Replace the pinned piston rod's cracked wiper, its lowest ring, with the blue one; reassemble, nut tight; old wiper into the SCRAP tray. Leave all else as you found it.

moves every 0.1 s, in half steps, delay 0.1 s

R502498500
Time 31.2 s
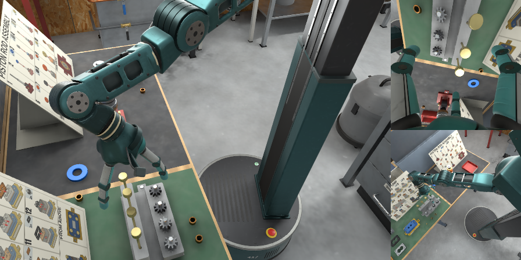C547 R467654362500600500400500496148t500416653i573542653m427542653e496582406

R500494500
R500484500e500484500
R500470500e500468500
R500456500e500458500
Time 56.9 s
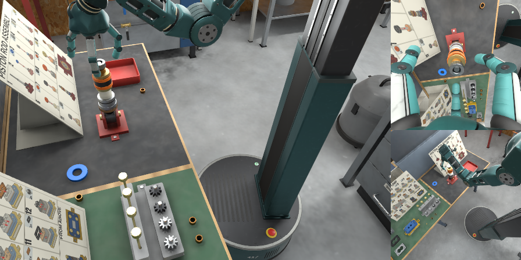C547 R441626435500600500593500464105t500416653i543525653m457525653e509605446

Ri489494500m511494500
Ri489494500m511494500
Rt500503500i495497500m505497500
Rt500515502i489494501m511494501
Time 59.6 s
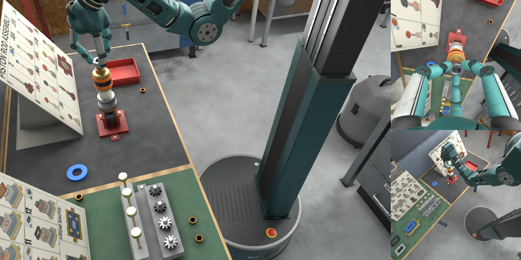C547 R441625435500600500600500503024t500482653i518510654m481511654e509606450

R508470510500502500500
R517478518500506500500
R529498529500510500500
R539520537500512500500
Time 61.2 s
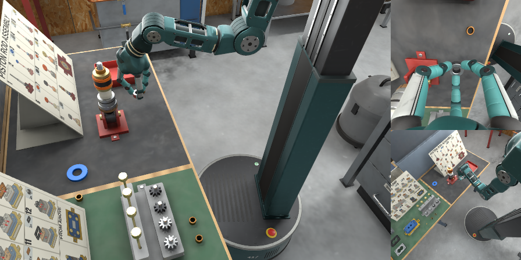C547 R460673457501600500599500486024t500482653i518510654m481511654e543620462

R502544502
R500526500
hold
R500502500
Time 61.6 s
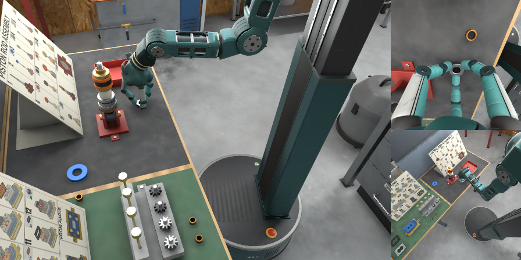C547 R461683458500600500599500486024t500482653i518510654m481511654e544620462

hold
hold
R500502500t500529483i464479473m535479474
Rt500510496i486492494m514492494
Rt500499500i500500501m500500501
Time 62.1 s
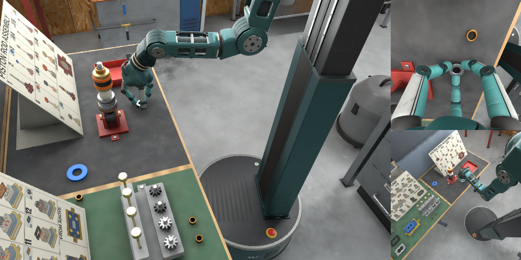C547 R461683458500600500599500486024t500482653i518510654m481511654e544620462

Rt500499500i501500500m499500500
Rt500499499i501501499m499501499
Rt500499499i501501499m499501499
Rt500496499i504502499m496502499
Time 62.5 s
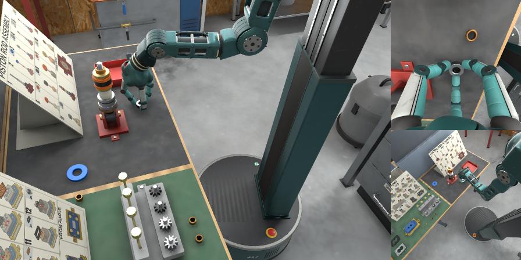C547 R461683458500600500599500486029t500479653i520512654m479512654e544620462

Rt500490499i508505498m492504498
Rt500489500
Rt500494500m496502499
Ri502501500
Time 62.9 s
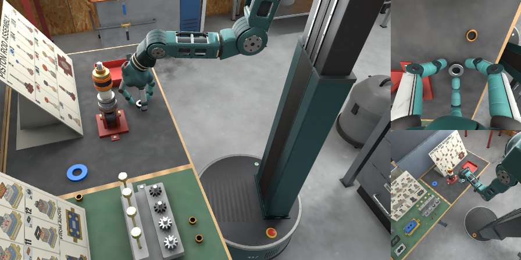C547 R461683458500600500599500486048t500468653i528516652m472516652e545620462

hold
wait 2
R500488500t500494500i504503500m495503500
R500474500t500489500i509505500m491505500
R499450496500502500500
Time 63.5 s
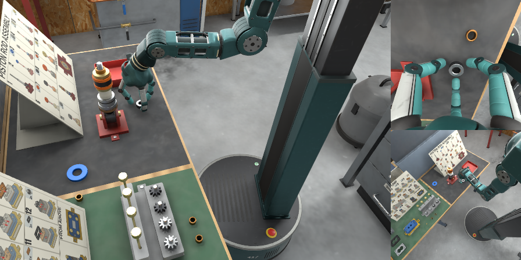C547 R461682458500600500599500486054t500465653i530517653m470518652e545620462

R497428493500504500500m495503500
R494410489500506498500
R493402484500506498500
R492398482500508500500
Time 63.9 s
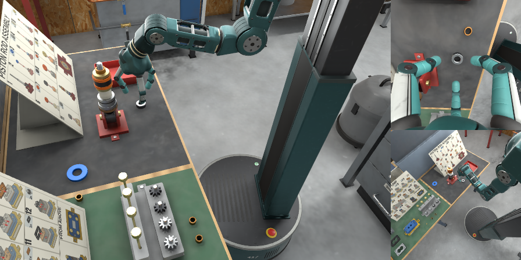C547 R461669457500600500599500483069t500457653i537521653m463521652e543620462

R490398481500508500500
R486400479500508498500
R481404473500508498500
R467414462500512498500
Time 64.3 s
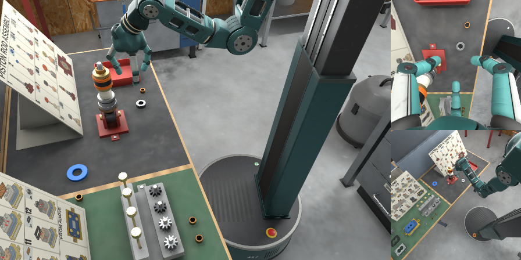C547 R458644452499600500597501477069t500457653i537521653m463521652e532617458

R455426452500514498500
R444442445500514498500
R442458445500512500500
R449478452500510500500
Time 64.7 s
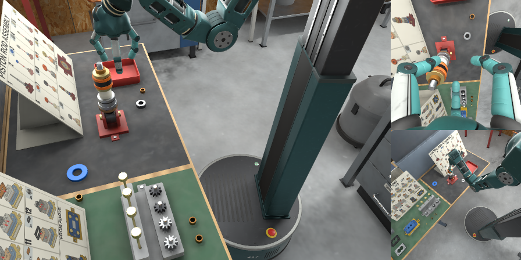C547 R448630442500600500595500468069t500457653i537521653m463521652e515609450

R459500463500506500500
R474526478
R488548491500502502500
R497566497
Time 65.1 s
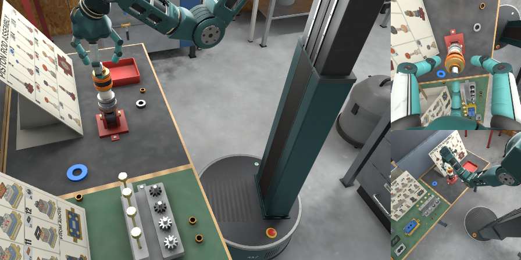C547 R441631435500600501593500464069t500457653i537521653m463521652e511606447

R500572500
R502564500
R500548500
R500534500
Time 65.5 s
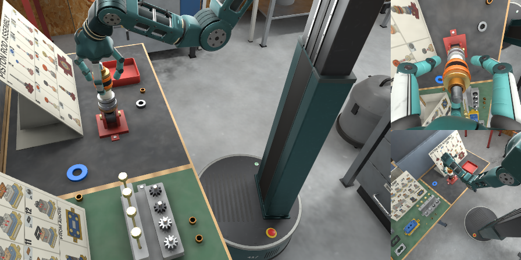C547 R441645435500600500593500463069t500457653i537521653m463521652e516609449

R500524500
R500514500
hold
hold
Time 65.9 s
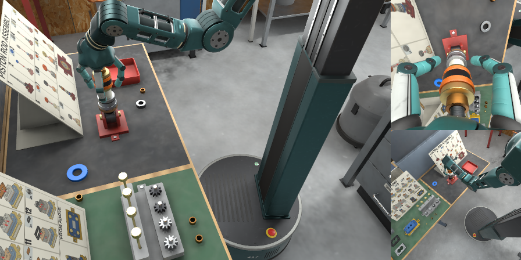C547 R441650435500600500593500463069t500457653i537521653m463521652e517610449

hold
Rt500506500i496497500m504498500
hold
Rt500506500i495497500m504498500
Rt500506500i495497500m504498500
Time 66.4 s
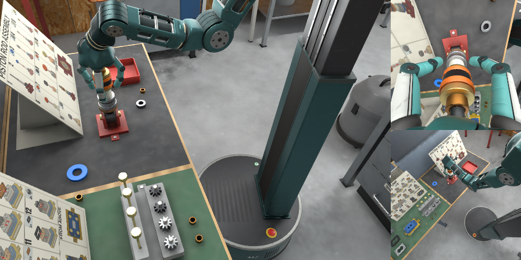C547 R441650435500600500593500463061t500462653i534519653m466520652e517610449

Rt500506500i495497500m504498500
Rt500506500i495497500m504498500
Rt500506500i495497500m504498500
Rt500506500i495497500m504498500
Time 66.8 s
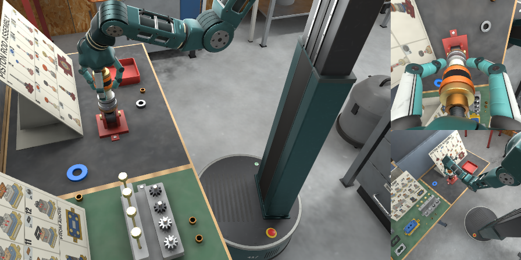C547 R441650435500600500593500463046t500471653i527516653m471517652e517610449

Rt500506500i495497500m504498500
Rt500506500i495497500m504498500
Rt500506500i495497500m504498500
Rt500506500i495497500m504498500
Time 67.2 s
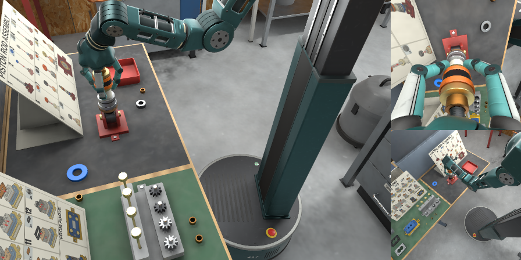C547 R441650435500600500593500463035t500477653i522513653m475514652e517610449

Rt500501499i500500499m504498500
Rt500503499i497498499m501500500
Rt500516493i481489491m516491493
Rt500526487i469482481m528484483
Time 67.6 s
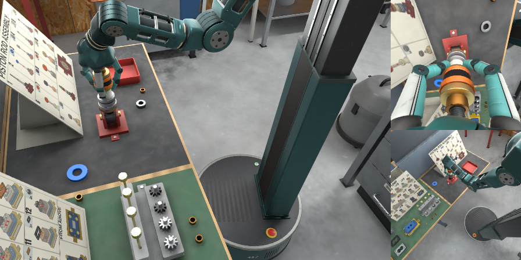C547 R441650435500600500593500463032t500479653i521512653m477513653e517610449

Rt500526485i469482479m529483481
hold
Rt500525486m528484482
hold
hold
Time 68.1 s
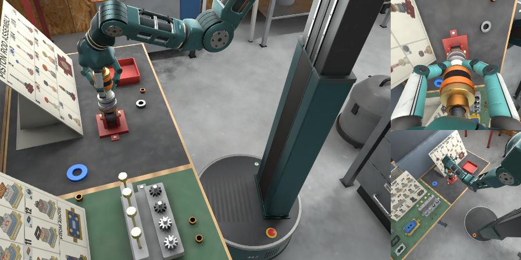C547 R441650435500600500593500463028t500481652i520512652m478512652e517610449

R502490500
R502478500
R500456498t500526485i468481478m530483481
R500434498t500529483i464479474m534481477
R502420500t500532479i461477469m537479472
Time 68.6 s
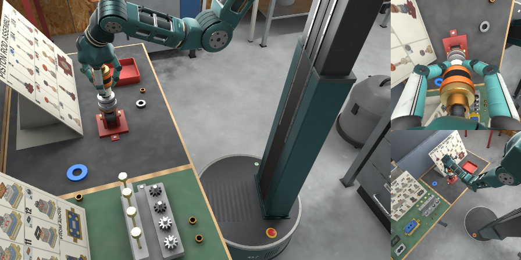C547 R441647435500600500593500463028t500481652i520511652m478512652e517610449

R502416500t500533478i460477467m538478470
R500414500
R500414500
R500422502
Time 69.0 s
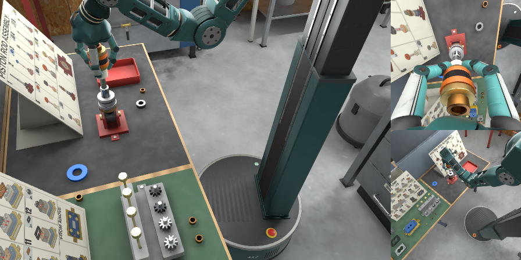C547 R441630435500600500593500463028t500481652i520511652m479512651e511606447

R499434506
R493454513500502498500
R488474518500504498500
R485498523500508500500
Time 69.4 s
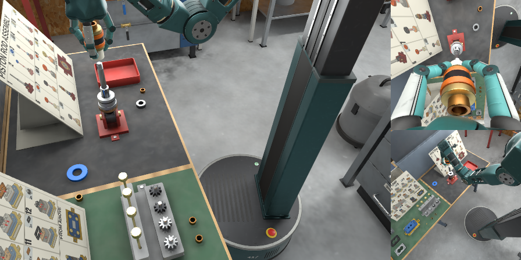C547 R440617436500600500593500463028t500481652i520511652m478512651e505601446

R481518531500510500500
R475538542500514500500
R471554549500518500500
R471572551500518500500
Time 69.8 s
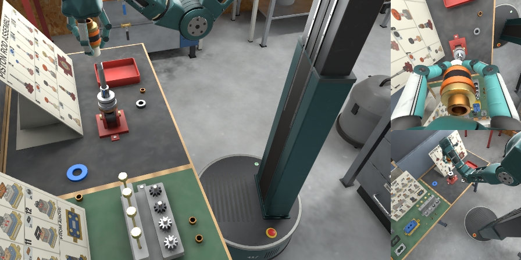C547 R436620442500600500590500456028t500481652i520511652m478512651e503601449

R474588548500516502500
R477598540500514502500
R480602537500514502500
R482602535500512502500
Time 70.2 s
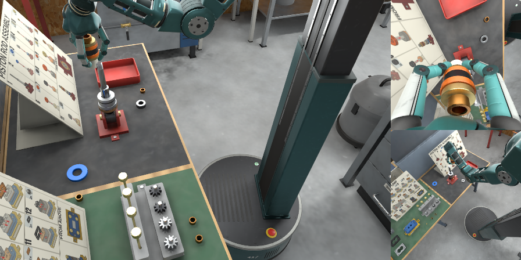C547 R430639452501600500584499446028t500481652i520511652m479512651e505603454

R482602535502512502500
R483600533502512502500
R481594531500512502500
R484582527500510502500
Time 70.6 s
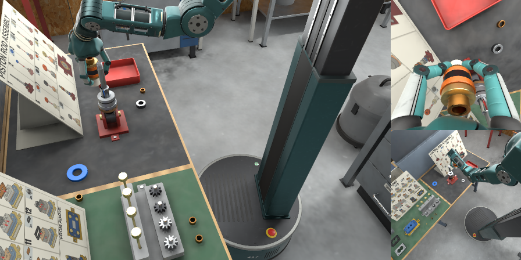C547 R426661460501600500579499438028t500481652i520511652m479512651e505603457

R488568520502508502500
R494550509
R498536502
R500524500500500502500
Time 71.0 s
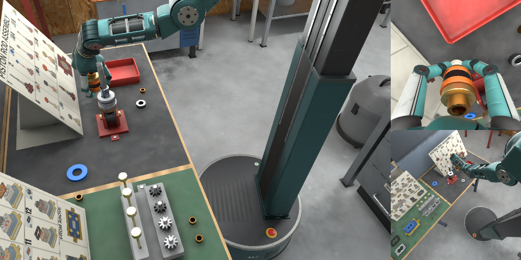C547 R423677464501600500575500434028t500481652i520511652m478512651e499599458

R500514500
R500506500
hold
hold
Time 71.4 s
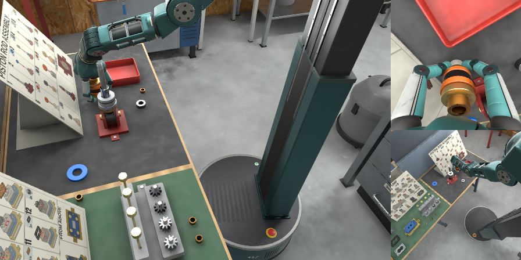C547 R423681464500600500575500434028t500481652i520511652m478512651e497596458

hold
hold
R500498500t500525486i468481478m531483480
Rt500509496i488493494m512494495
R500498500t500499500i500500501m500500501
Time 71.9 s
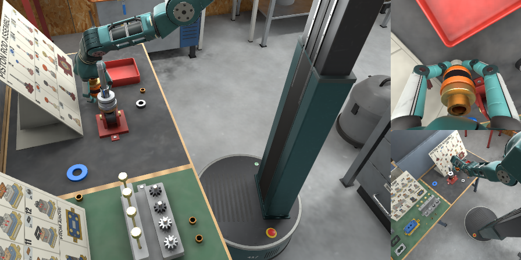C547 R423681464500600500575500434028t500481652i520511652m478513652e497596458

Rt500499500i501500500m499500500
Rt500499499i501501499m499501499
Rt500499499i501501499m499501499
Rt500494499i504502499m496503499
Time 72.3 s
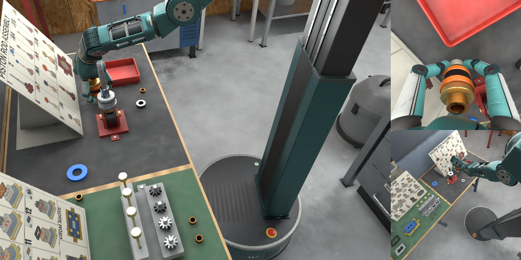C547 R423681464500600500575500434034t500477652i522513653m476514652e497596458

Rt500486500i509505500m490506500
Rt500482500i513507500m486508501
Rt500486500i512507500m488507501
Rm494504500
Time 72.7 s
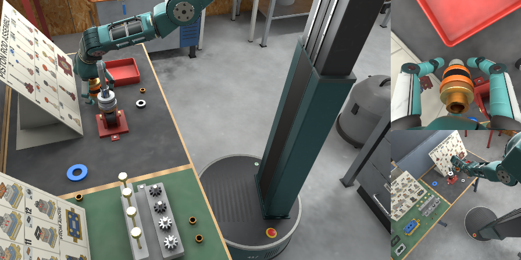C547 R423681464500600500575500434061t500461652i532519652m465520652e497596458

Rm499501500
hold
hold
R500486500
R500468500
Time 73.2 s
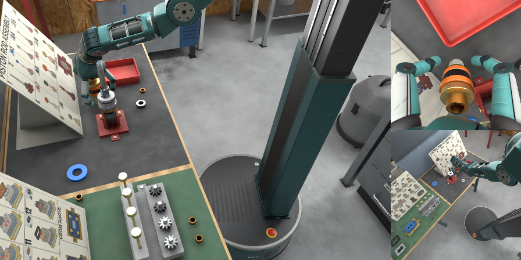C547 R423681464500600500575500434070t500457652i538522652m462522652e497596458

R500440500
R502420500
R502412500
R506420499498500500500
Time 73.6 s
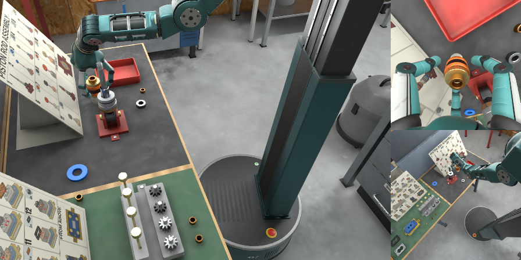C547 R423670464499600500575500434070t500457652i538522652m462522652e502601458

R521434498493500505500
R540448496488500510500
R567456492483500515500
R585456483477500520500
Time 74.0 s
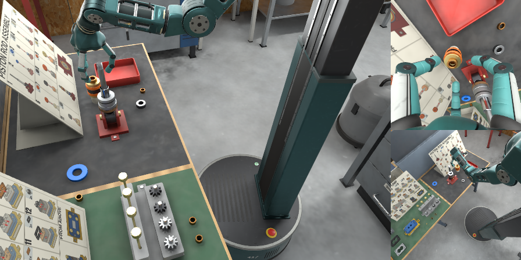C547 R427655463495600496575500434070t500457652i538522652m462522652e509606459

R593466465473500523500
R587480447471500522500
R574498430471500522500
R560510419471500522500
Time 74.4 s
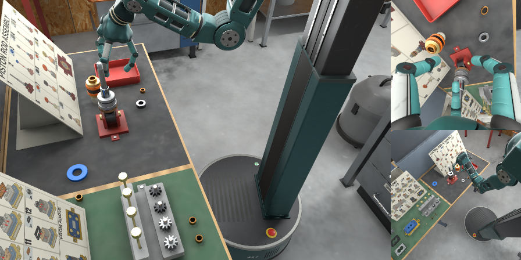C547 R445648456479595478575501434070t500457652i538522652m462522652e531617461

R539520422475500519500
R520524435480498516500
R507522457485498511500
R499518475
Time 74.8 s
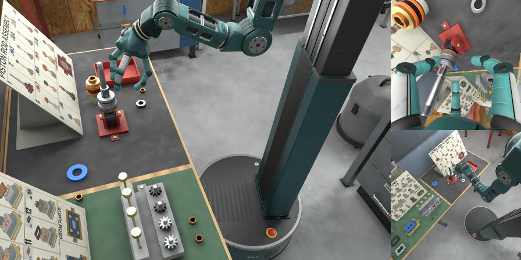C547 R454651439465585461575501434070t500457652i538522652m462522652e550621462

R496510489
hold
R500500500
hold
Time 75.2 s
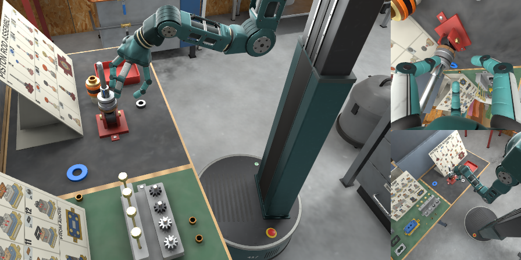C547 R454653437464584459575500434070t500457652i538522652m462522652e550621462

Rt500485500i491495500m509495500
Rt500477500i491495503m509495503
Rt500479500i491495503m509495503
Rt500488500i491495502m509495502
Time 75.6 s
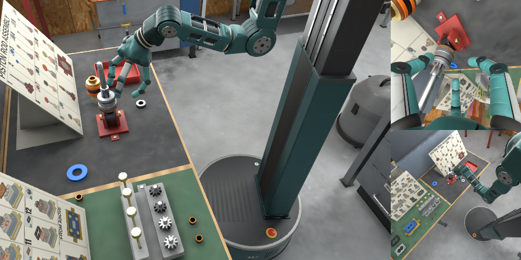C547 R454653437464584459575500434072t500439652i531518654m469518654e550621462

Rt500495500i488493500m512493500
Ri487493499m513492499
Ri486492497m514492497
Ri486492496m514492496
